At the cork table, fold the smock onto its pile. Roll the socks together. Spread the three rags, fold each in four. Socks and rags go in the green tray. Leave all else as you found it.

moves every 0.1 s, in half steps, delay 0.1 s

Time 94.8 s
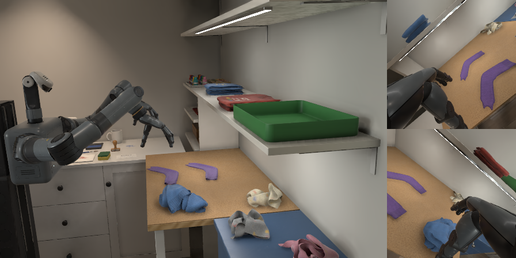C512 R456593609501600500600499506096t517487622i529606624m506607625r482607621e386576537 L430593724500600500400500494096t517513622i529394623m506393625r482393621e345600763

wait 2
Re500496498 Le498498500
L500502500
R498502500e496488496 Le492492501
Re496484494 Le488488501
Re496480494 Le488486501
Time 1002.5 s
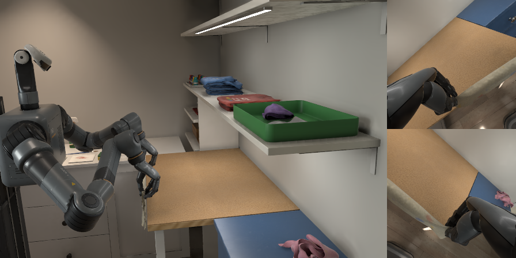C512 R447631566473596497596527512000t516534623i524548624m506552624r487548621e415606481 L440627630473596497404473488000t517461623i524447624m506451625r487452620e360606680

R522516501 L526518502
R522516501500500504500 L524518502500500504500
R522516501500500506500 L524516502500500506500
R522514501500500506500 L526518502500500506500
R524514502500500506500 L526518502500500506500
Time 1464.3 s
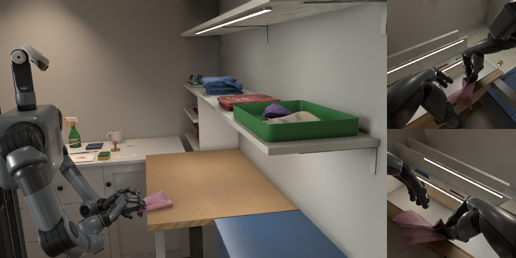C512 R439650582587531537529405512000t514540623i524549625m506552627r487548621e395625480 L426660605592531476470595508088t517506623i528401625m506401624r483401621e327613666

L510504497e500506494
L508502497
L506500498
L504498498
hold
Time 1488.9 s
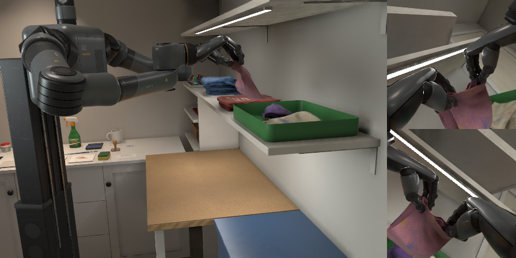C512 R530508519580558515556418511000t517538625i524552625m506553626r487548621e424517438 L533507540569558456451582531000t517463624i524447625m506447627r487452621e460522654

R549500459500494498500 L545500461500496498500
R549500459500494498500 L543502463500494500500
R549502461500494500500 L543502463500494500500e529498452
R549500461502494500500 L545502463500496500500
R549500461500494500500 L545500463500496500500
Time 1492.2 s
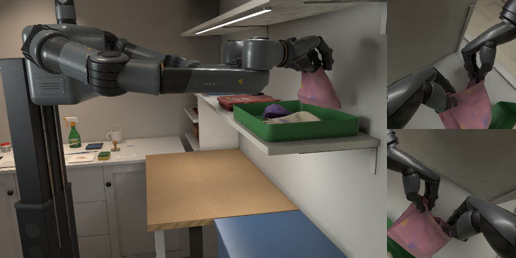C512 R580513487569564533558423528000t517537625i524552625m506553626r487548621e447510454 L577512509572564474439576522000t517463624i524447625m506447627r487452621e479516601

R501518492498500504500 L500518494502500504500
R501526492498500506500 L500524494504500506500
R501528492495500508500 L500526494503500508500
R499528492495500510500 L498530494503500508500
R494530496495500510500 L494530496503500510500
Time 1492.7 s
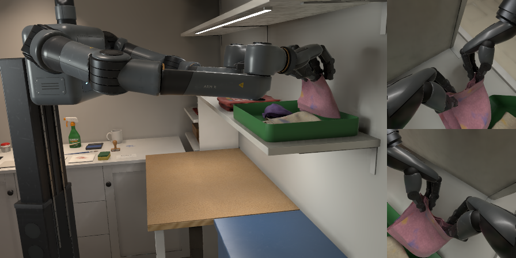C512 R580519485565569532562428530000t517537625i524552625m506553626r487548621e448509454 L578518507568569475435572524000t517463624i524447625m506447627r487452621e479516598

R488528497495500510500 L488528499503500510500
R482524497493500510500 L482524499503500510500e502502506
R478522497493500510500 L480522499505500510500e501498508
R478522497495500510500 L478518499505500510500
R478522497495500510500 L478520499503500510500
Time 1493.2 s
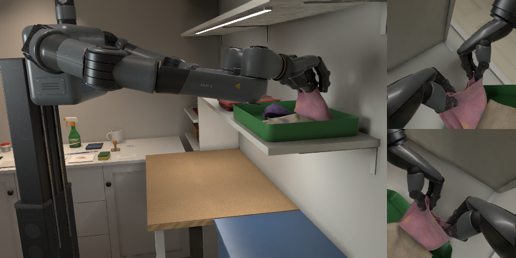C512 R576527484559576528568435533000t517538625i524552625m506553626r487548621e446506451 L574526506561576478429565527000t517463624i524447625m506447627r487452621e478517598

R478522499495500512500 L478522501503498510500
R478522497493500512500 L478522501505500512500
R478522497493498512500 L478522501505500512500
R476522498493498512500 L478520501505500512500
R474518496493500512500 L476520500505500512500
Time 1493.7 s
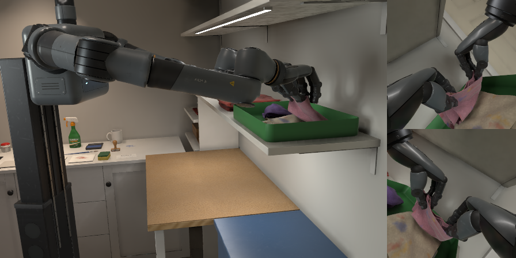C512 R570534484550583525575444536000t517538624i524552625m506553626r487548621e443502447 L568533505553583481422556529000t517463624i524447625m506447627r487452621e478519599

R474518496493500512500 L476518498503502512500
R474518496495498510500e493486489 L476518500503502512500
R474518496495498512500e489486491 L474516500505500510500
R474518498493498512500 L476518500505500510500
R474514496493500512500 L474516500505500512500
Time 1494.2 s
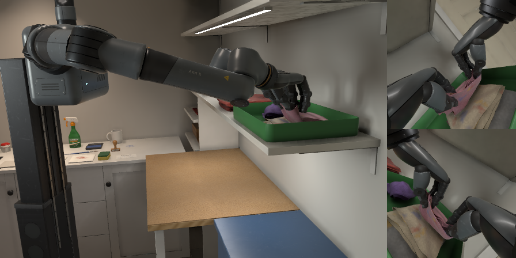C512 R563539483541589521579454539000t517538624i524552625m506553626r487548621e441496444 L560538505544589484417546531000t517463624i524447625m506447627r487452621e477520600

R472516496493500512500 L474516500505500512500
R476510496493498510500 L476512500503500510500e502496504
R480510497495498508500 L480510501503500508500
R484508497496500506500 L486506501504500506500
R488506497 L492504501502500504500
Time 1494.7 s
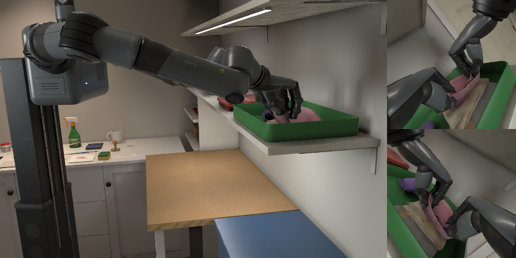C512 R557543483533593517583463542000t517538624i524552625m506553626r487548621e439490443 L554542504535593487413537533000t517463624i524446625m506447627r487452621e477520601

L496502502
R498500498500498502500
L500498504
R500500498
hold
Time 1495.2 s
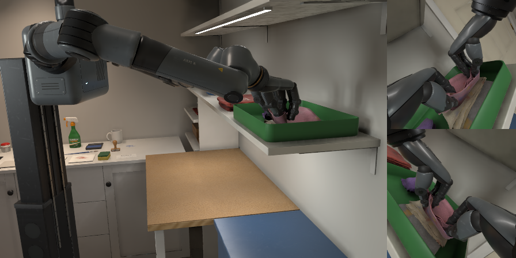C512 R556543483532593517583464542000t517538624i524552625m506553626r487548621e438489442 L553543504534593487413536533000t517463624i524446625m506447627r487452621e477521601

hold
R496500498500500498500 L498500502500500498500
R494500498500500494500 L496500502498500496500
R490504497503500492500 L492502503498500494500
R488502499503500490500 L490502503497500490500
R490502499503500490500 L492500501497500492500
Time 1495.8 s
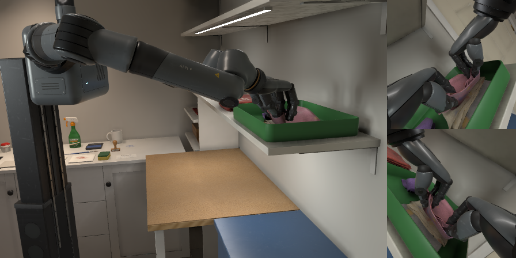C512 R554544483536592518582460541000t517538624i524552625m506553626r487548621e436491441 L552543504537592486414540533000t517463624i524446625m506447627r487452621e477522602

R492502499 L494500502498500494500
R496502500500500496500
R500500498500500498500
hold
hold
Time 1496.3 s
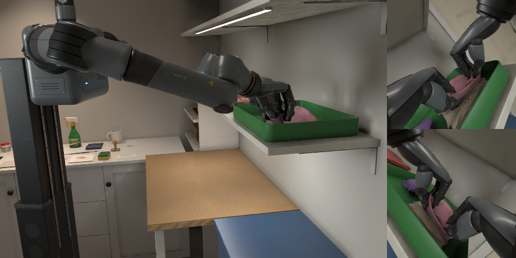C512 R553544483540590519580456541000t517538624i524552625m506553626r487548621e433495439 L551543504540590485416543533000t517463624i524446625m506447627r487452621e476524603

Rt504534484i498478490m500489494 Lt504466484
Rt503525489i499486493m500494495r500504500 Lt503475489i499513494m500509494r500496500
Rt501507496i500500498m500504498r499511501 Lt501493496i500499498m500497497r499490500
Rt500493499i501510499m500511500r499514500 Lt500506499i501488500m500491498r499486501
Rt500490500i501511499m500510500r499509500 Lt500509500m500489499r499491500
Rt499488501i501510499m500509500r499507499 Lt500511501i501492500m500490500r499492500
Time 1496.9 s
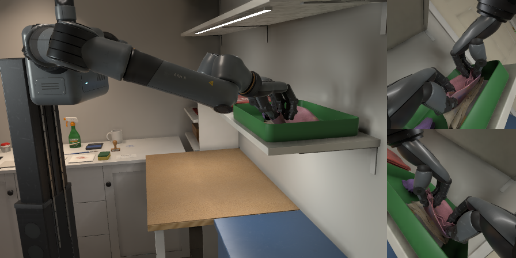C512 R553544483539590519580456541006t517537623i525558625m506560625r486559621e433495439 L551543505540590485416543533007t517464623i525440625m506441624r486441622e476524603

Rt499494500i500504500m500503499 Lt500505501i500498500m500496500
Rt500498500r500503500 Lt500501500
Rt500501500m500499500 Li500501500
Ri500499500 Lm500501500
hold
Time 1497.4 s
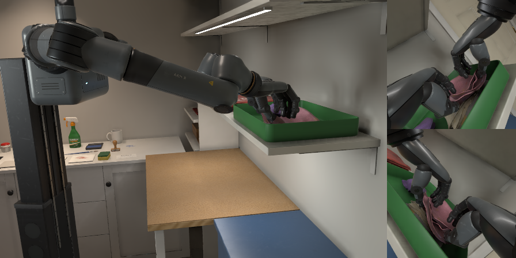C512 R553544483539590519580456541019t517529624i525564625m506564624r486564621e433495439 L551543505541590485416543533019t517471623i525435625m506436625r486436621e476524603

hold
hold
hold
R500498502
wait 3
R498498502 L498500500498500500500
R498496504502500500500 L496498498
R496492502 L494494500
R494490502 L494490500
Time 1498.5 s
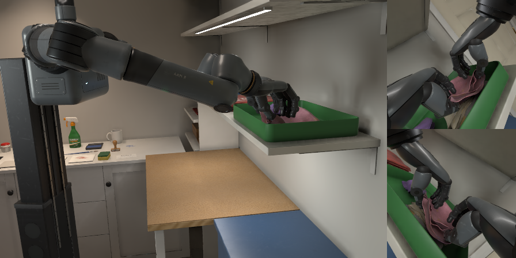C512 R553543484539590520580456540018t517530624i525564624m506564624r486564621e433494439 L550543504541590484416544532018t517471623i525435625m506436625r486436621e476524603

R492488499 L494488502
R490486499 L492486501
R490482499 L490482503
R490480499 L490480503
R490480499500500502500 L490478503
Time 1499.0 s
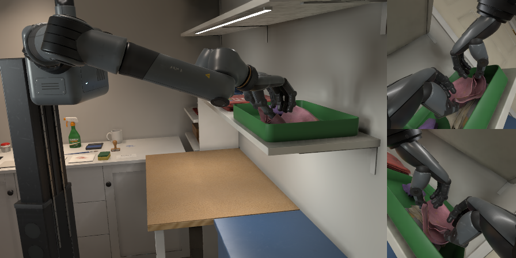C512 R551539483540590520580456540018t517530624i525564624m506564624r486564621e431491438 L548539505541590484416544532018t517471623i525435625m506436625r486436621e476523604

R490480499 L490478503
R490480497500502502500 L492480505
R492480497 L490480505500500502500
R492478497498502502500 L490480505
R490482497 L490480505502500502500
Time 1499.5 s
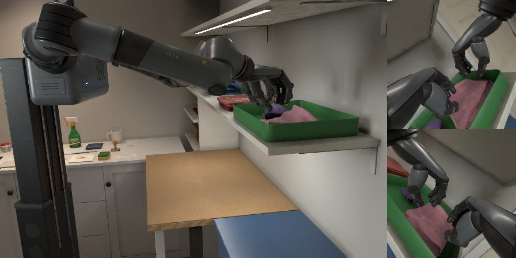C512 R548534483538590519581457540018t517530624i525564624m506564624r486564621e429486437 L545533506540590484416543532018t517471623i525435625m506436625r486436621e477522605

R490480497500502502500 L489480507e506488506
R490480495 L490480505e505488508
R490480495500504502500 L489482507
R490484495 L489482509500500502500
R492482497498504500500 L489484509
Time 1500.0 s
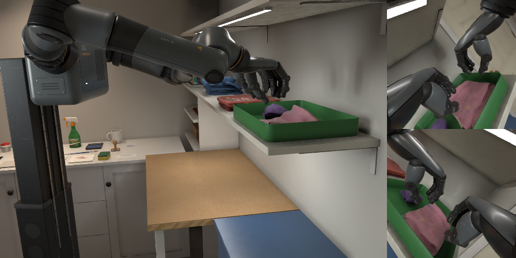C512 R546529482537591518583459538018t517530624i525564624m506564624r486564621e427480436 L543529507539591485415542533018t517471623i525435625m506436625r486436621e478520607

R492486497 L491486507
R494488498500502500500 L494488506
R494492498500502502500 L494492506
R496492498 L496494504
L498496504
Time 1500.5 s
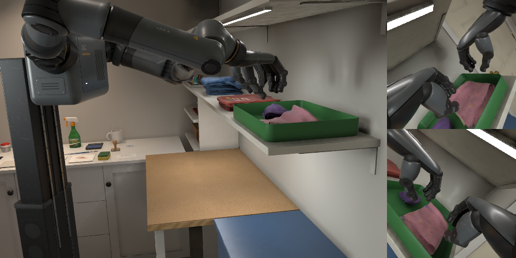C512 R544526481538591516584459536018t517530624i525564624m506564624r486564621e425475436 L540525509539591485415542533018t517471623i525435625m506436625r486436621e478520609

R498498500
L500500500500500502500
hold
hold
hold
R496498500500502500500t500494500i501506500m500506500r499506500 L494498504t500506500i501495500m500494500r499494499
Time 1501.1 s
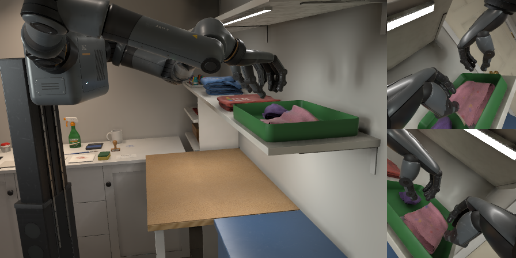C512 R543525480537591516584459536018t517530624i525564624m506564624r486564621e424475436 L540525510538591485415541533018t517471623i525435625m506436625r486436621e478519609

R490498499500502498500t500488500i501511500m500511500r499510500 L490498505500500498500t500511500i501489500m500489500r499491499
R484498499500502498500t500484500i501516500m500514500r499514500 L483498509t500516500i501484500m500486500r499485500
R480498499500504498500t500482500i502517500m500516500r498517500 L477496512500500498500t500518500i502483500m500485500r499487501
R474498498502504496500t500482500i502518500m500517500r498518500 L473496514500498496500t500519500i502483500m500483500r499485501
R470498498502504496500t500484500i501515500m500516500r499516500 L471496518t500516500i501485500m500484500r499484500
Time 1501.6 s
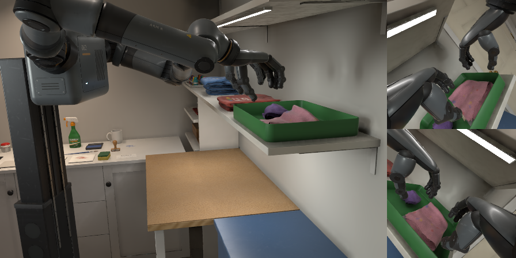C512 R540525480539591516584458533055t517511624i527583625m506582625r484582621e421473435 L536524512540591485415542532054t517489624i527417625m506419625r484420622e478521611

R470500498500506496500i501509500 L469498518498500498500m500489500
R472500498500506498500 L469498518498500496500r499493499
R470500498502504498500 L471500520e497504522
R470500498502504496500 L471500520500500496500
R472500498500506496500 L469500518
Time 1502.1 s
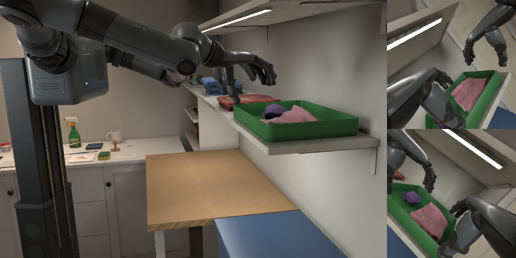C512 R532525479543589515584454529080t517498624i528595625m506595625r483595621e413471433 L528524517543589484417546532080t517502624i528405625m506405625r483405621e476524617

R472500498500506498500 L469500518500498498500
R472498498502506498500 L469498520498498496500
R472500498500506498500 L471500520
R472502498500504498500 L471502520500498498500
R472504500500504498500 L471504520500498498500
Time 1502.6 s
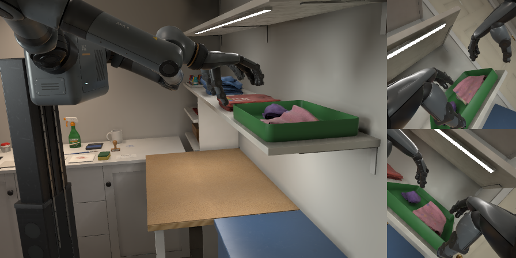C512 R524525479547588513584452524080t517498624i528595625m506595625r483595621e406467433 L520524522546587484418549530080t517502624i528405625m506405625r483405621e474527622

R472506498500506498500 L471504520500500498500
R474504500500506496500 L471504520500498496500e493504522
R472506500502506496500e472510494 L471506520
R472506500500506498500e472514494 L470506522498498498500
R474508500500506498500e474512496 L471506520
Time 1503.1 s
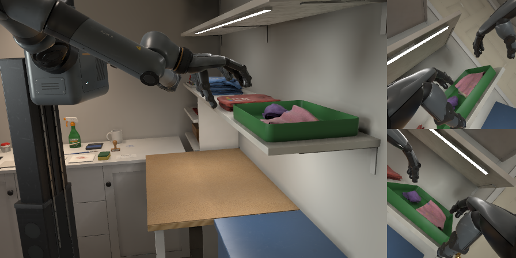C512 R517526479550586511584449518080t517498624i528595625m506595625r483595621e399466433 L512525528548586484419551529080t517502624i528405625m506405625r483405621e471529627

R476508502500506498500e476512496 L473506520500498498500
R478508503500506498500 L477506518500498498500
R482506501500504498500 L481506515
R486504501 L485506511500500498500
R490504499500502500500 L489504507
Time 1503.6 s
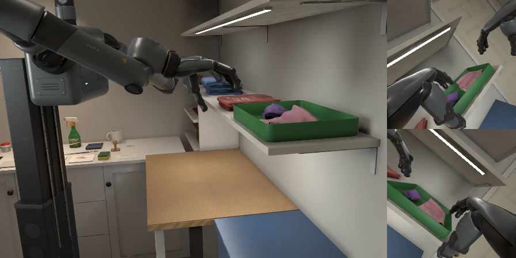C512 R511528479552585509584447514080t517498624i528595625m506595625r483595621e393469432 L505527533550585483420553527080t517502624i528405625m506405625r483405621e468531632

L496502504500498500500
hold
hold
hold
hold
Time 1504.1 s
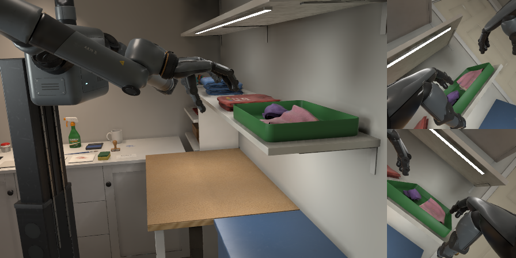C512 R510528479552585508584447514080t517498624i528595625m506595625r483595621e392470432 L504527533551585484420553527080t517502624i528405625m506405625r483405621e467532633

hold
hold
hold
hold
hold
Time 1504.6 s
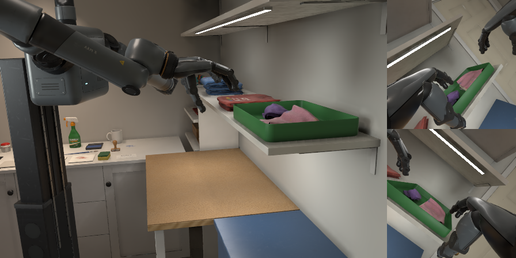C512 R510528479552585508584447514080t517498624i528595625m506595625r483595621e392470432 L504527533551585484420553527080t517502624i528405625m506405625r483405621e467532633

done
